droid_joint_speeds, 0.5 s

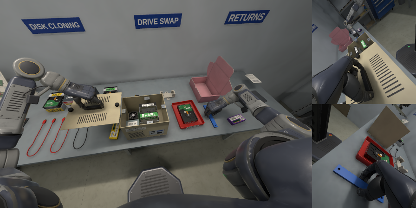R joints 67 69 -93 40 112 -88 -119, 430 -465 815, 0 -1 -100, 3 100 -1, 21, tips 15 25 125, 24 62 126, 6 61 126, -10 40 66, -21 39 60. L joints 55 70 -60 84 101 -102 -62, 458 236 1042, 0 0 -100, 3 100 0, 44, tips 15 -7 124, 15 -86 126, 6 -45 63, -10 -43 56, -22 -42 51. Torso joints 600. Base. Head -10 52. Camera 107 -13 1455, 60 -11 -79, -17 -98 0

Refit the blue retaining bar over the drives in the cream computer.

[0.07, 0.06, 0.03, 0.14, 0.00, -0.05, 0.09, 0.96, 0.004, 0.039, -0.010, -0.001, -0.012, -0.006, -0.003, -0.022, -0.007, 0.000, 0.000, -0.006, 0.002, 0.000, -0.006, 0.01, 0.00, 0.00, 0.01, 0.00, 0.00, 0.00, 0.70, 0.000, 0.000, 0.000, 0.000, 0.000, 0.000, 0.000, 0.000, 0.000, 0.000, 0.000, 0.000, 0.000, 0.000, 0.000, 0.000, 0.000, 0.000, 0.000, 0.00, 0.00]
